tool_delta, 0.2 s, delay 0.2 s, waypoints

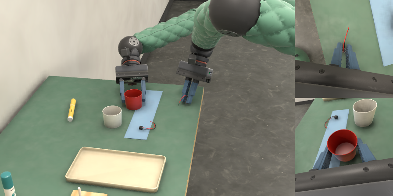R -65 745 1271, 6 49 -87, -100 0 -7, 58. L 115 759 1280, -29 87 -41, -81 0 59, 11. Camera 776, -1 51 86, 100 2 0

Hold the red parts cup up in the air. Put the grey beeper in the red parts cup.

R506500496500499500494 L507501487500499501497
